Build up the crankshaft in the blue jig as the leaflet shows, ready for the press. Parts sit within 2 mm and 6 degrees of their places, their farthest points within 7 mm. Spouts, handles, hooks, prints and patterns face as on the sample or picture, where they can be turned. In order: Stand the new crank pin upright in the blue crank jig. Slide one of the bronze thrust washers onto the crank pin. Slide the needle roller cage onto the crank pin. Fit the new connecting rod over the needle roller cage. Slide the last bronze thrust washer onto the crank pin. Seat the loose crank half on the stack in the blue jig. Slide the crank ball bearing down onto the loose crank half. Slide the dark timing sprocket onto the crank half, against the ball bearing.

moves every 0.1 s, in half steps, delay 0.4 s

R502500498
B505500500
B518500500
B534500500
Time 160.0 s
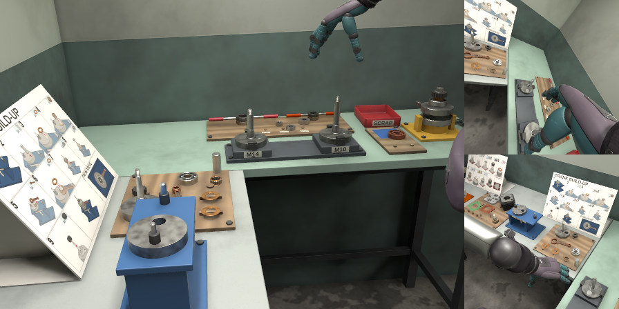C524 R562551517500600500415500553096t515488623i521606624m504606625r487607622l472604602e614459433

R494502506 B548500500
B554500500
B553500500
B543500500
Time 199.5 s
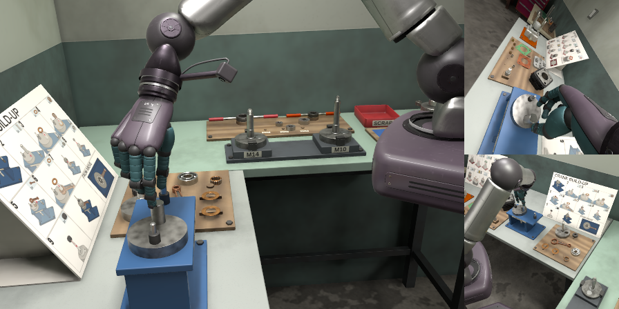C524 R468577398494600505472503404032t514517627i522581629m505546609r490540566l479540559e541481463

R502498502t500505501i500495501m500501497
R503492510t500511501i500489501
R507486524498500498500t500514501i500487501
R515486557496502494500t499512497i499486494
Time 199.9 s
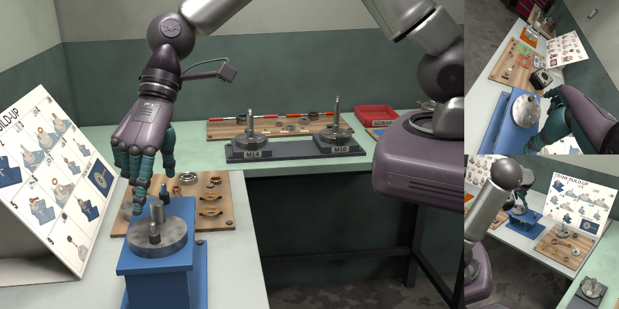C524 R468577398494600505472503404070t515489623i516605624m506543578r490540566l478539560e541481463

R521494589495506488500t499511492i499486487
R527508616495508484500t500513483i500488483
R531518630493508482500t501510493i500498500
R532528634491508481500t500507497i501495499m500500498r500500498l501501498
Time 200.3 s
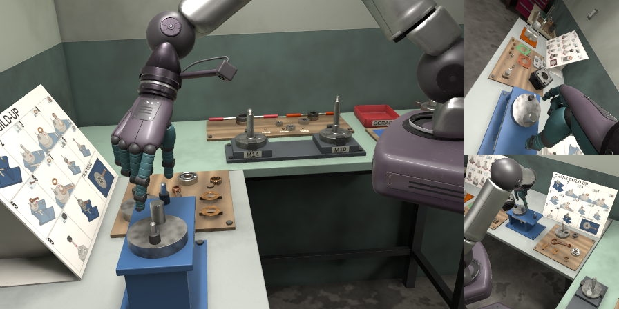C524 R468576399494600505472503404056t516498624i516595625m506543574r490540566l478539560e542481463

R530536634491508481500t500501496i501499497m501500500r500500501l501500500
R530544632491508481500t500502498i501495495m500500499r500500499l500500499
R529550630491508481500t500507497i501494497m500500497r500501498l500500498
R529556630491508481500t499498501i499501500m500500501r500500501l500500501
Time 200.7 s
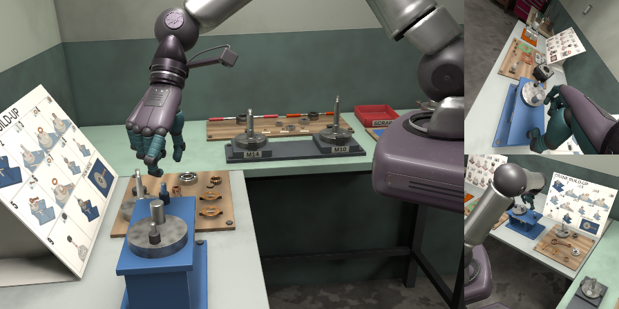C524 R471577417502600502468503405032t516514612i515580612m506543574r490540566l478539560e547481473

R529564626491508479500t500501500i500498499m500500499r500500499l500501500
R527574620491508479500t501496497i500505498m500500502r500500502l500500502
R526584612491508481500
R520594597491508483500
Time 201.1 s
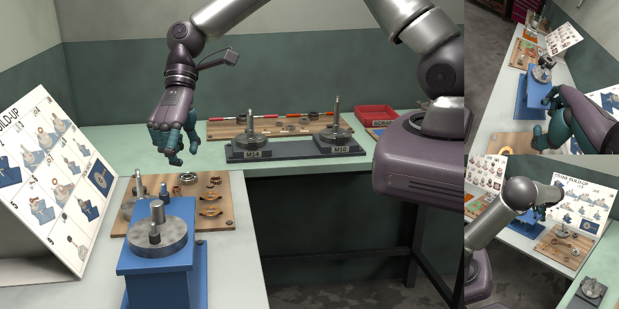C524 R476584439513599496464501407026t516518610i516575610m506544573r490540564l479539558e550487485

R517600579491506483500m500500501
R513596555493506486500
R510584535495504490500
R505560516
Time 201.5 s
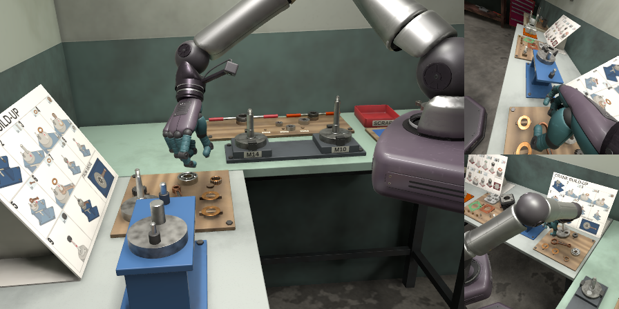C524 R481596460525596490459501409029t516517608i516577608m506543573r490540566l479539559e549498495

R504540506
R502520500
hold
hold
